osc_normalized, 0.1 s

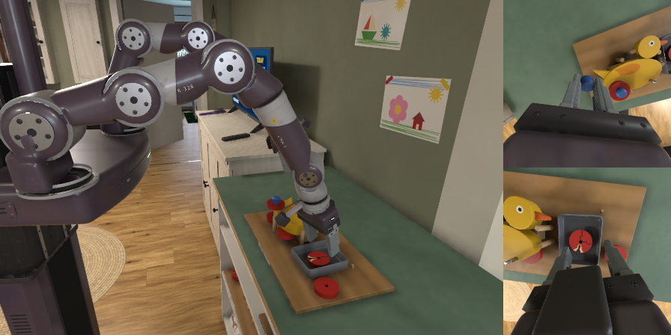R 597 -82 94, 27 16 -95, 49 -87 -1, 64. L 562 222 184, 29 2 -96, -29 -95 -11, 26. Base. Camera 375 -718 545, 6 93 -36, 100 -7 0

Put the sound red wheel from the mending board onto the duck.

[-0.003, -0.044, -0.008, -0.002, 0.002, 0.110, -0.70, 0.002, -0.001, -0.001, 0.000, 0.000, 0.000, 1.00, 0.000, 0.000, 0.000]
